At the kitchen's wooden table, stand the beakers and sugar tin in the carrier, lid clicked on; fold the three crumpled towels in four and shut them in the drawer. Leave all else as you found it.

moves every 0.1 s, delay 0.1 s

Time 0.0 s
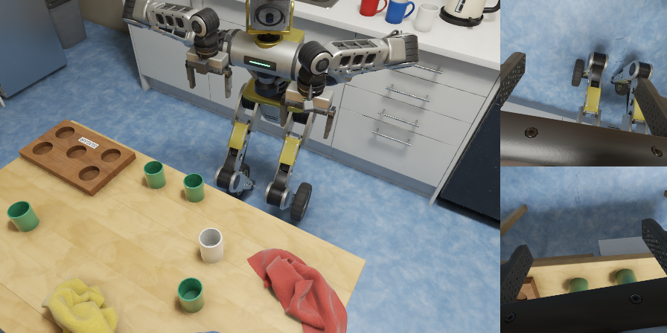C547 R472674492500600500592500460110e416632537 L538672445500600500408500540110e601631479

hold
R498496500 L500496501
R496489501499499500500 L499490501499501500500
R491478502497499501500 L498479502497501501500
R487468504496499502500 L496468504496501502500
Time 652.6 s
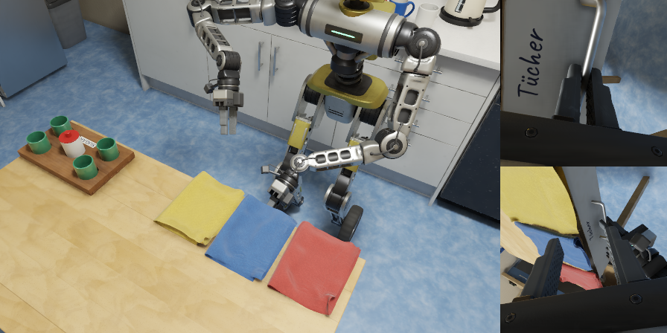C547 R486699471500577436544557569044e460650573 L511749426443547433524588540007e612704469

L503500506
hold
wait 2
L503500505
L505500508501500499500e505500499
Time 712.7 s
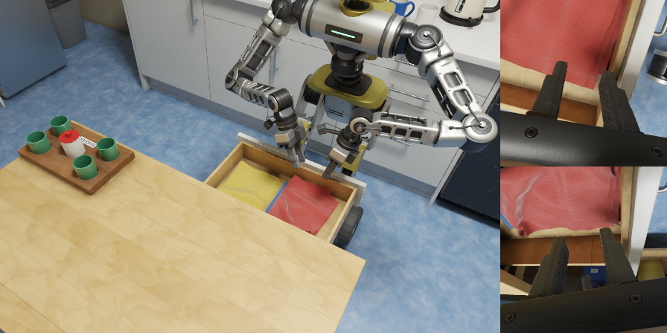C547 R542723463532586460551519584033e492700545 L563723453472596497551517584033e648666437

R494496502500500500522 L501502498501500499467
R488491504500500501500 L501505495
R481488506500500502500 L501508493503500497500
R477485508500500503500 L503510492505500495500
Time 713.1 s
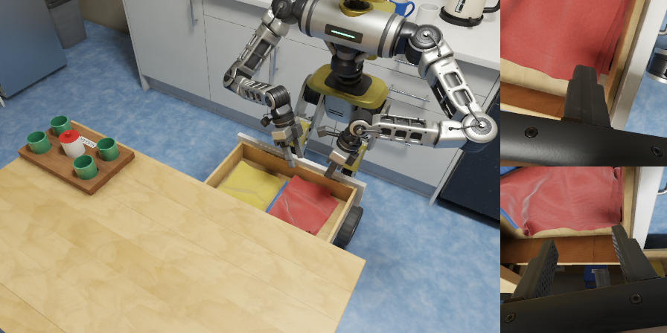C547 R538720465531586460551520584055e489699546 L563725451474597500551514585000e648666437

R473482509500501503500 L503510491506500495500
R470480510500501503500 L503511490506500495500
R468479511500500504500 L503513489506500494500
R466479510500500504500 L503514489506500494500
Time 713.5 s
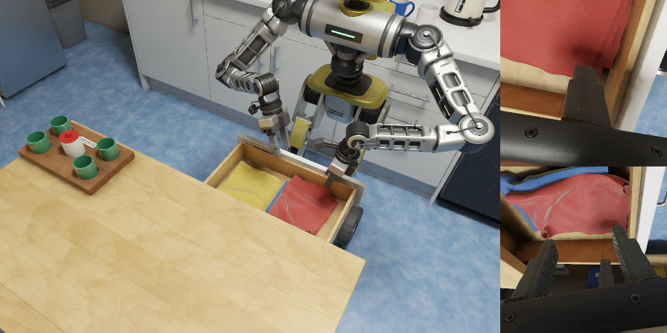C547 R525712470526588460551523583055e481693551 L564731447483598508552502585000e645667437

R465481509500501504500e480481511 L503515491505500495500e492500498
R464483508500501505500 L502516492504500496500
R462485507500501506500 L502516493503500497500
R461487506500502506500 L502518496503500498500
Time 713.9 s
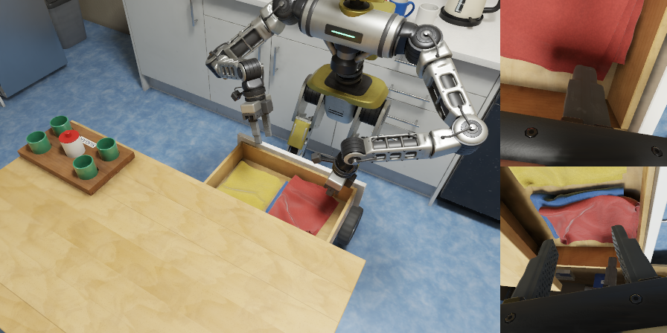C547 R509704474519589459550527582055e474685556 L565737443489598515552493585000e642668436

R461487505500502506500 L501518496502500498500
R462488505500502507500 L501517497502500498500
R465490505499502507500 L501516498502500498500
R470491504499501506500 L501514498502500498500
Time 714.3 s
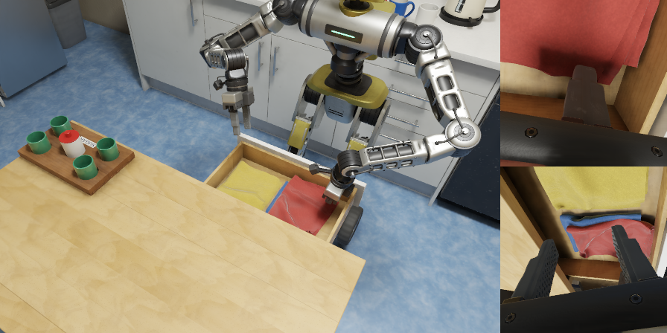C547 R493699476509591459549532581055e469679562 L566745442492598519552488585000e639671437

R476493503500501504500 L500511498
R483495502 L500508498
R491497501 L501505499500500500500
hold
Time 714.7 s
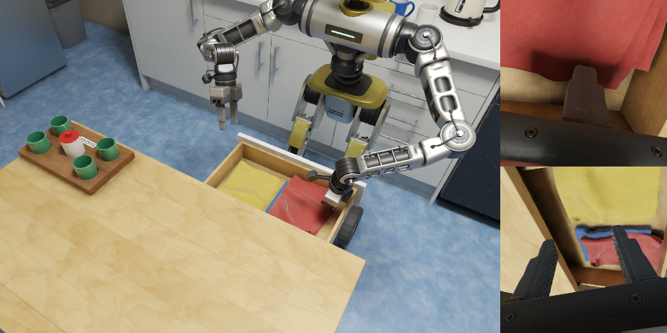C547 R485696477506591458549534580055e467676564 L566749441493598520552486585000e638673438

R499500500500500501500 L500500500
hold
hold
L500501500
L500503500
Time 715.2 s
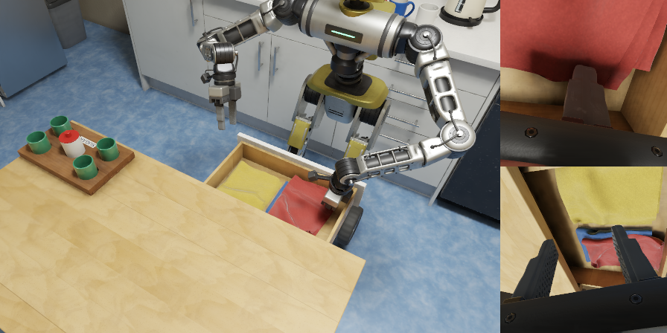C547 R485696477505591459549534580055e467676564 L566749441493598520552486585000e638673438

L500505500
L500505500
L500505500
L499505500
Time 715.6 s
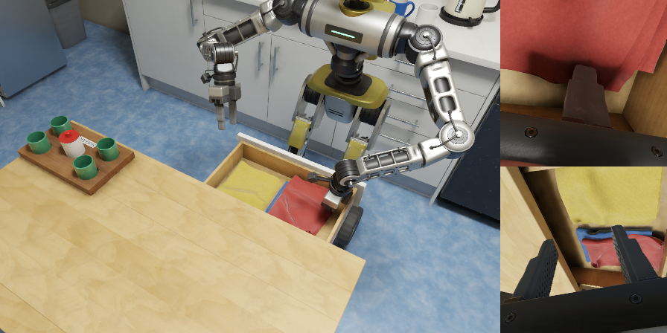C547 R485696477505591459549534580055e467676564 L566751441493598520552486584000e637674438

L499504500
L500504500
L501505500
L501505500
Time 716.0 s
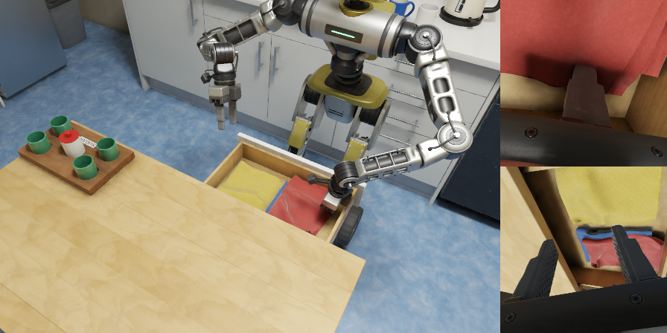C547 R485696477505591459549534580055e467676564 L566752441493598520552486585000e637674438

L500505500
L500505500
L500500500
hold
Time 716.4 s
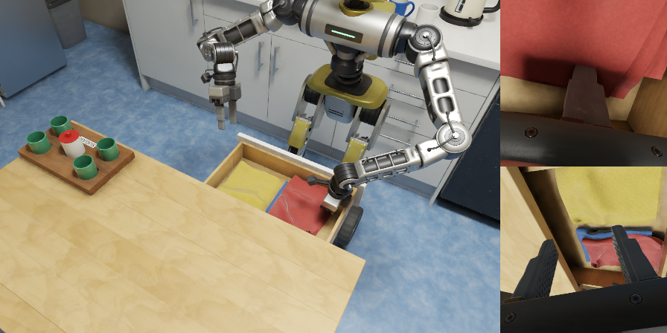C547 R485696477505591458549534580055e467676564 L566753441493598520552487585000e637675439

hold
hold
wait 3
L501501501
hold
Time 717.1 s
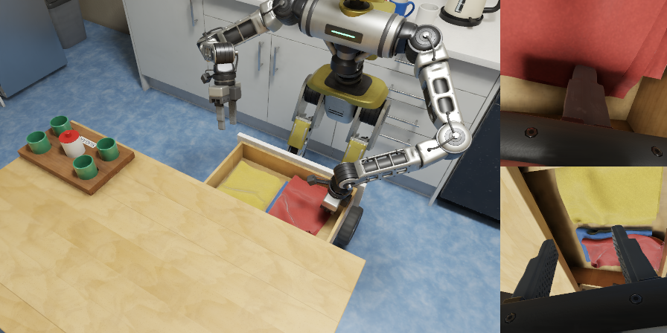C547 R485696477505591458549534580055e467676564 L566753441493598520552487585000e637675439

L502501502
L502501504
L502501505
L502501505
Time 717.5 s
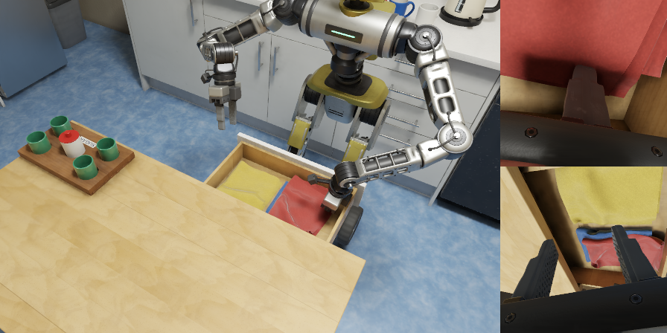C547 R485696477505591458549534580055e467676564 L566753442493598519552487585000e637675439

L501501505
L500501505
L499502505
L498501505
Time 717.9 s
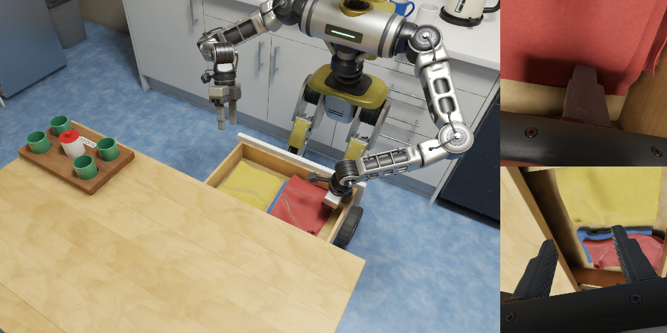C547 R485696477505591458549534580055e467676564 L567753444493598519552487585000e638675439

L498501505
L497501504
L497501503
L498501503
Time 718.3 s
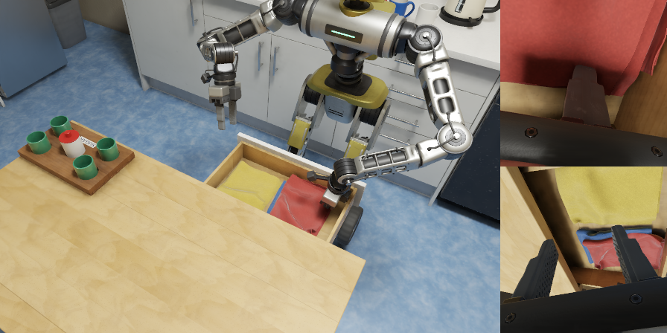C547 R485696477505591459549534580055e467676564 L566753445493598519552487585000e637675439

hold
hold
hold
L499492501
L499484501499500500526
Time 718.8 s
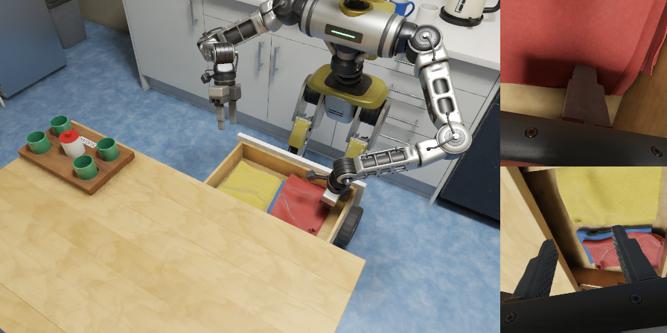C547 R485696477505591459549534580055e467676564 L566753446493598520552487585000e637675439

L498478501497500501500
L496475503497500502500
L495472505495500503500
L494471506494500504500
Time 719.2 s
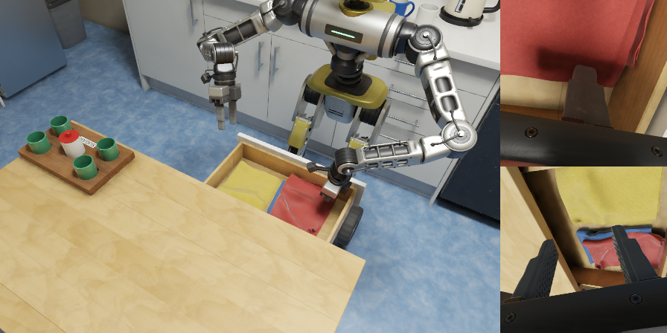C547 R485696477505591459549534580055e467676564 L564743447491598515552491585000e640671437

L493473507493500504500
L493475506493500504500
L493478506495500503500
L495482506496500502500
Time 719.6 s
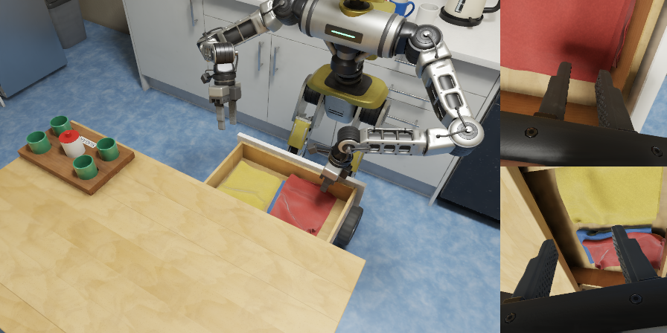C547 R485696477505591459549534580055e467676564 L562733449485599506552502585026e641668436

L497490504
hold
hold
L499499504500500501497
